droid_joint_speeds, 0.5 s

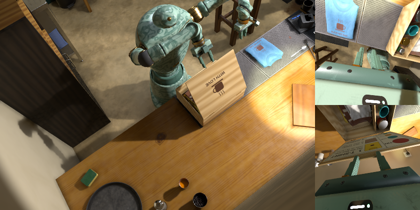R joints 150 13 -93 92 -114 110 -135, 504 -6 390, 58 -1 -82, 3 100 1, 50. L joints 153 66 -111 111 -113 126 -1, 447 342 279, 13 0 -99, 0 -100 0, 22. Torso joints 218. Base. Camera 1125 -614 1650, -43 16 -89, 61 78 -15

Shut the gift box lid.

[0.00, 0.01, 0.01, 0.05, 0.01, 0.01, 0.04, 0.60, 0.00, 0.00, 0.00, 0.00, 0.00, 0.00, 0.00, 0.80, 0.000, 0.000, 0.000, 0.000]
